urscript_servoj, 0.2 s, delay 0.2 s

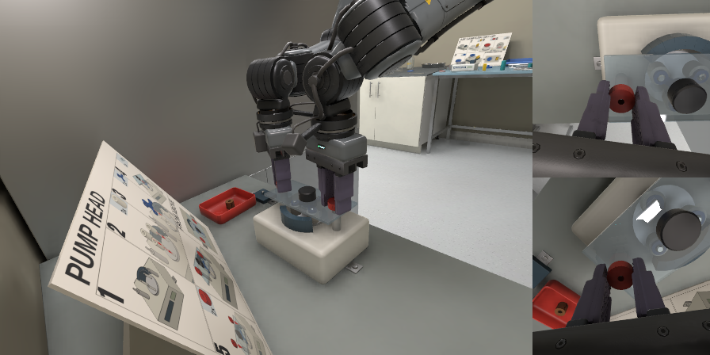R joints 39 -12 -14 49 10 -90 40, 617 -65 947, 0 0 -100, 52 85 0, 27. L joints 62 -5 -38 17 -66 -56 -106, 617 72 947, 0 0 -100, -21 -98 0, 27. Torso joints 582. Base. Camera 963 338 1199, -55 -73 -41, -76 64 -12
servoj([0.6792, -0.2105, -0.2499, 0.8630, 0.1684, -1.5660, 0.7068]) # right
rq_move(182) # right
servoj([1.0857, -0.0932, -0.6613, 0.3013, -1.1516, -0.9791, -1.8566]) # left
rq_move(182) # left
set_torso([0.582])
set_base([0.000, 0.000, 0.0000])

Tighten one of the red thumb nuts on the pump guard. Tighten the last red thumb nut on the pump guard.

servoj([0.6745, -0.2113, -0.2530, 0.8702, 0.1798, -1.5668, 0.7193]) # right
rq_move(153) # right
servoj([1.0855, -0.0919, -0.6658, 0.3041, -1.1548, -0.9759, -1.8729]) # left
rq_move(152) # left
